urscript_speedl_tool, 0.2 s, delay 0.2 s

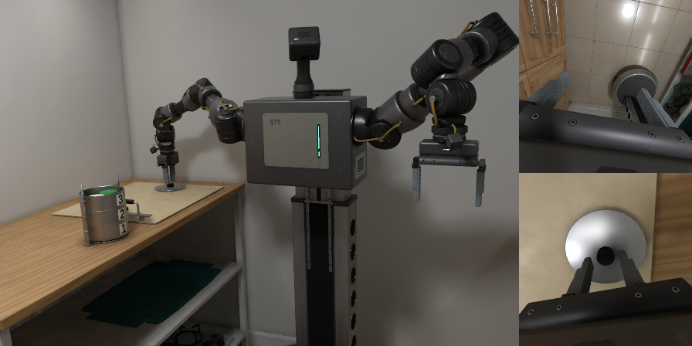R -418 472 2153, 0 100 0, 33 0 94, 42. L 381 286 1013, 0 100 0, -89 0 45, 110. Base. Camera 1368, -1 21 98, 100 4 0

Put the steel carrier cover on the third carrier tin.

speedl(in_tool([0.001, 0.001, 0.011, 0.00, 0.00, 0.00]), a=5) # right
rq_move(157) # right
speedl(in_tool([0.000, 0.000, 0.000, 0.00, 0.00, 0.00]), a=5) # left
rq_move(0) # left
set_base([0.000, 0.000, 0.00])
